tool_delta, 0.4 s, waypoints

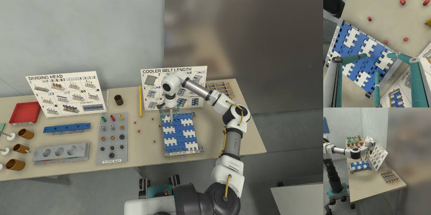R 52 927 437, 3 97 -24, -10 25 96, 71, tips 0 -42 200, 36 21 199, -36 21 200. Base. Head -6 60. Camera 994, 0 87 49, 100 0 0

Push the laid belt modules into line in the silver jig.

R482448522493500500503t500499500i501501500m499501500 B500500500 E501500
